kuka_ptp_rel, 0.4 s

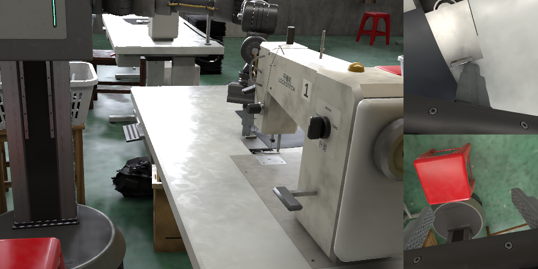R joints 125 28 -121 94 -75 29 152, 554 -260 189, 0 0 -100, 0 -100 0, 110. L joints 74 79 -74 100 -84 -2 81, 429 553 15, 11 -6 -99, -50 -87 0, 0. Torso joints 593. Camera 1556 139 446, -91 24 -35, 23 97 5

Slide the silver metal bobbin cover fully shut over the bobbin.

R: PTP_REL {A1 0.08, A2 -0.06, A3 -0.01, A4 -0.11, A5 -0.07, A6 0.12, A7 -0.09}
L: PTP_REL {A1 4.34, A2 -3.69, A3 -4.25, A4 -5.56, A5 0.09, A6 0.34, A7 -1.70}
SET_torso({t1 -1.0})
